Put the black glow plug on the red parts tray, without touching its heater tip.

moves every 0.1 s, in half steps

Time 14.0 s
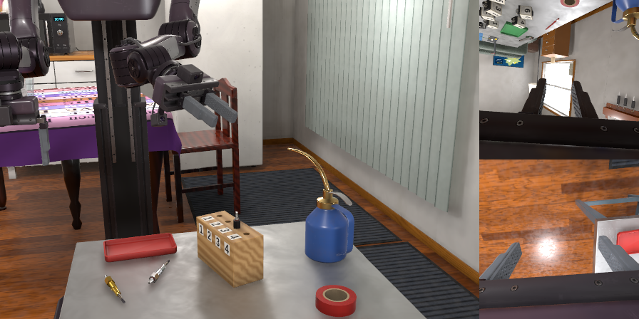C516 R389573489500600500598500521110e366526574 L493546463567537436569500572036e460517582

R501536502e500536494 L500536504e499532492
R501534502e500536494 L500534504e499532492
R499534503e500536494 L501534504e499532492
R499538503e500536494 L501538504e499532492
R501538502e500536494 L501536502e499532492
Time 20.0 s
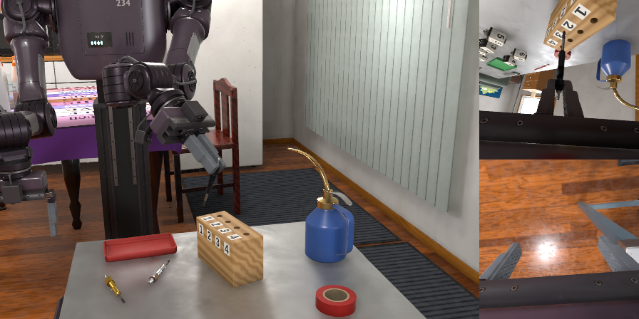C516 R389609489500600500598500521110e367565574 L489567463558567453553513584011e458541569

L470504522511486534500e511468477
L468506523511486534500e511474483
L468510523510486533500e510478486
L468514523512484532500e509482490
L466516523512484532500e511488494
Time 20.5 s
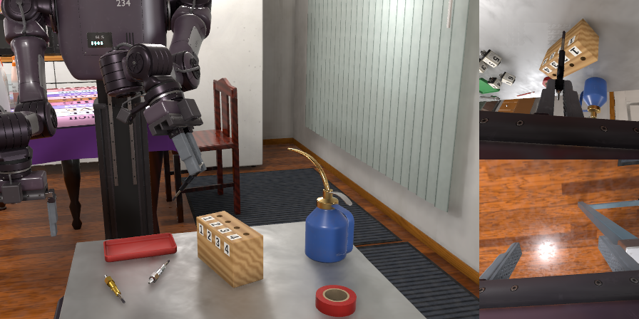C516 R389609489500600500598500521110e367565574 L480570468539586468536518592011e461535565

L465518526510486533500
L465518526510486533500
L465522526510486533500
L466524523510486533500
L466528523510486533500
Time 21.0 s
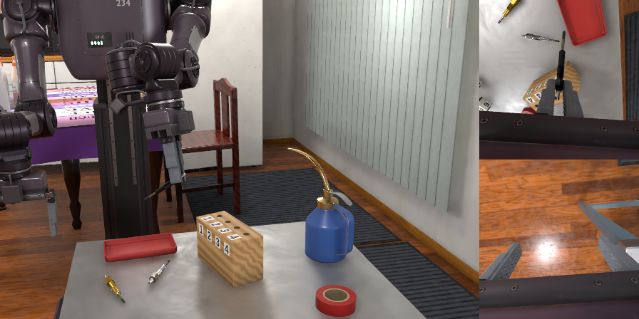C516 R389609489500600500598500521110e367565574 L470577474514597481517516597011e460534564

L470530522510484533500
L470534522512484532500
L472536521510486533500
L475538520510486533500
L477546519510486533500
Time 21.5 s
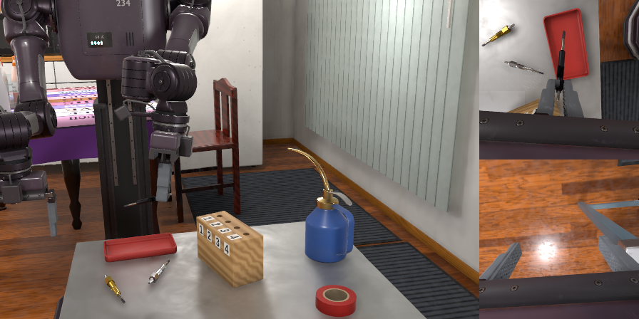C516 R389609489500600500598500521110e367565574 L462587479484598492498508600011e457534565

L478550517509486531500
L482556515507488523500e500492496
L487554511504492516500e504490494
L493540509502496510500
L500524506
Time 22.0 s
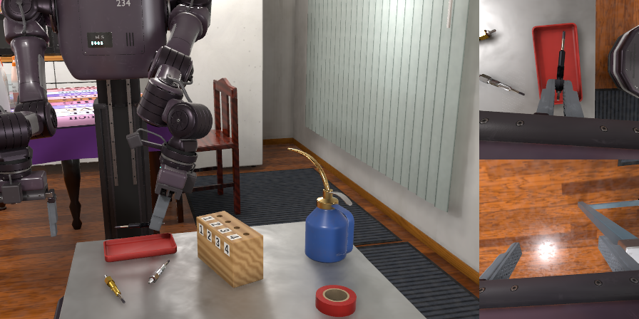C516 R389609488500600500598500521110e367565574 L457601481466594496488500599011e456533565

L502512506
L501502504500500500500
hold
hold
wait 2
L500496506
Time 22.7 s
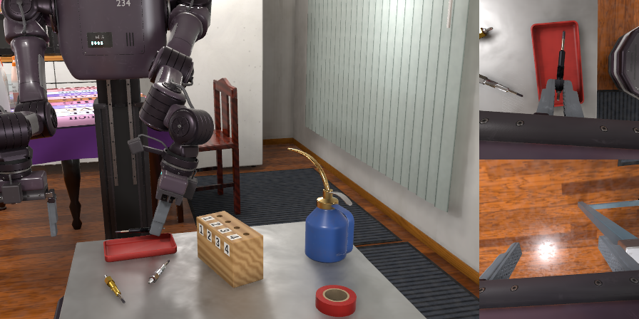C516 R389609489500600500598500521110e367565574 L457604481465594496488500599011e457533565

hold
L500496506
hold
hold
L500504504
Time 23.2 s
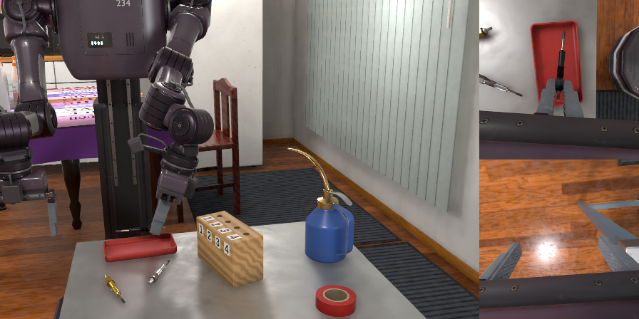C516 R389609488500600500598500521110e367565574 L457603481465594496488500599011e456534565

L498512505
L498520505
L498528505
L500524504
L501514504
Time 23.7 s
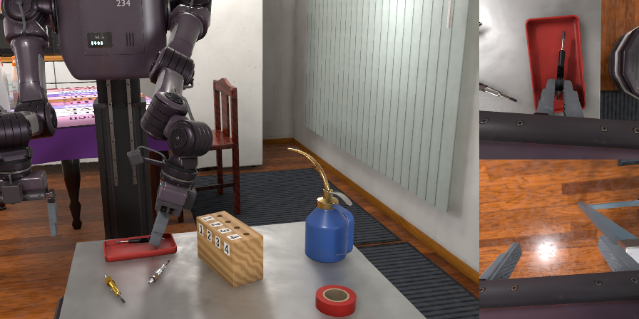C516 R389609488500600500598500521110e367565574 L456610482465594496488500599011e457534565

L501504504
hold
hold
L500498504500500500514
hold
hold
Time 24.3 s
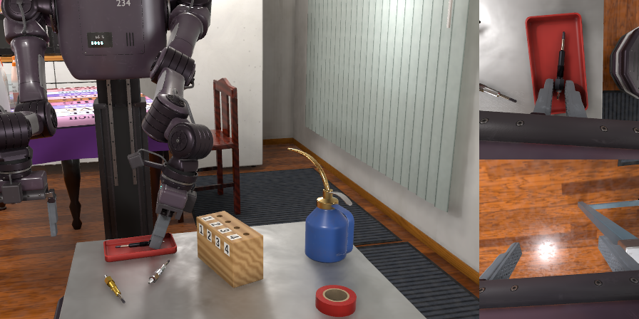C516 R389609489500600500598500521110e367565574 L457611481465594496488500599023e458534565

hold
hold
hold
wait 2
L500486506
L500472506
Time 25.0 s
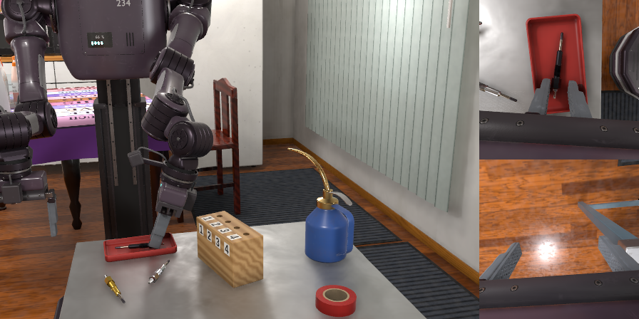C516 R389609488500600500598500521110e367565574 L457609481465594496488500599025e457534565

L502450506e499484492
L504432505e501474487
L508422504e506474487
L508426505e510476488
L508444505
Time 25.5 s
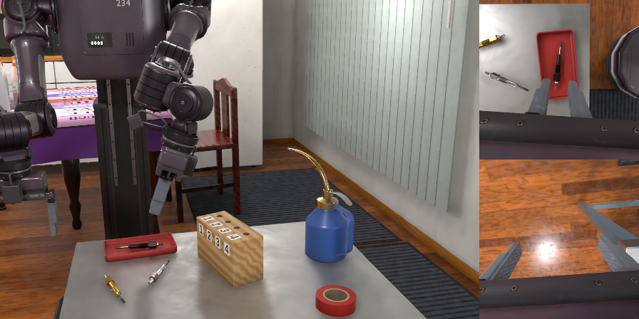C516 R389609489500600500598500521110e367565574 L458591481465594495488501599025e457530563

L507466506
L502482506
L500492506
hold
hold
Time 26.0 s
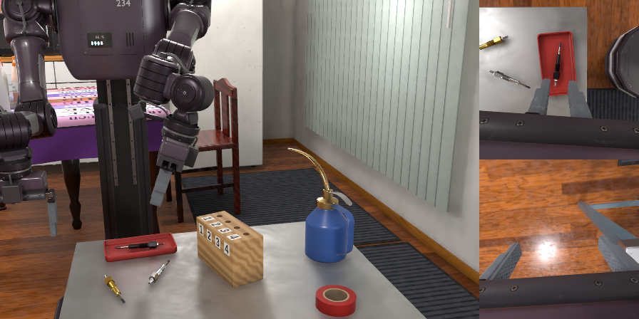C516 R389609488500600500598500521110e367565574 L458588482465594496488500599025e458528562

hold
hold
hold
hold
hold
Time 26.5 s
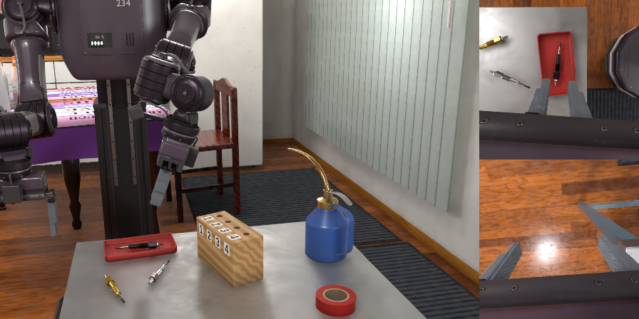C516 R389609488500600500598500521110e367565574 L458588482465594496488500599025e458528562

done
